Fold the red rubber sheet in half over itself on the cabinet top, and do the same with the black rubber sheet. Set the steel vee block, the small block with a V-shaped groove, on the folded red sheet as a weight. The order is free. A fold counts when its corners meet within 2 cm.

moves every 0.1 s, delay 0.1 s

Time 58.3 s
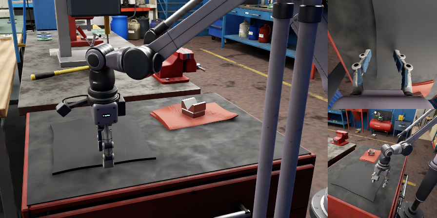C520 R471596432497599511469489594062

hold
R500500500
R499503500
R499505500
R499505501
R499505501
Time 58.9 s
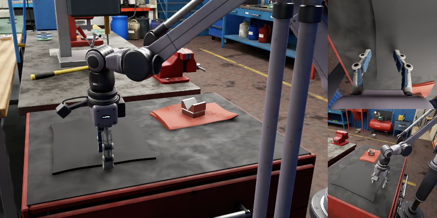C520 R470597432497599511469489594062

R500505500
R500500500
hold
hold
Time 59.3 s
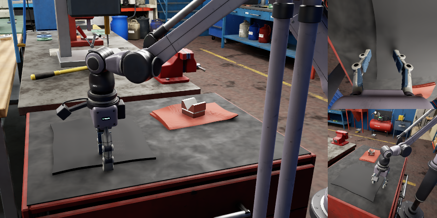C520 R470597432497599510469490594062

hold
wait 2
R498500505
R496500511
R496499514
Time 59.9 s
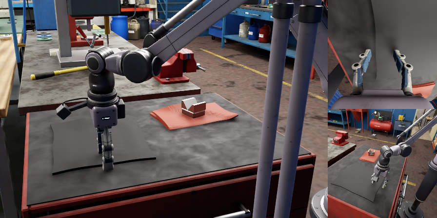C520 R470597433497599510469489594062

R496497515
R496492514
R496487512500500500470
R498487506
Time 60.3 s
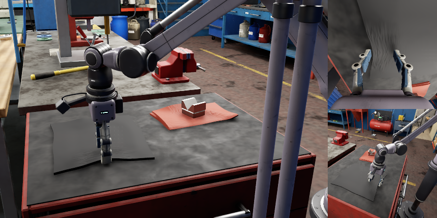C520 R468596439497599510469489594062

R500490501500500500460
R500495499500500500462
R500499499
hold
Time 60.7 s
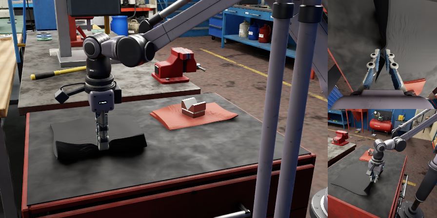C520 R468591441497599510469490594006

hold
hold
hold
hold
